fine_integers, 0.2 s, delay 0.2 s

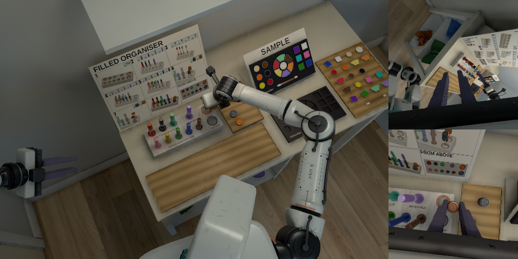R 621 -230 85, 30 2 -95, 10 -100 1, 29. L 478 291 261, 21 -62 -76, 80 -34 50, 23. Base. Camera 67 22 1284, 36 -11 -92, -31 -95 -1
62097,-23035,8462,-30910,-1518,-4796,2856,47826,29131,26068,21225,11988,-1701,2263,0,0,0

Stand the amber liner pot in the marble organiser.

62529,-20127,7499,-30720,-2130,-4826,22,47816,29090,26101,21223,11982,-1701,2263,-1,-8,-1
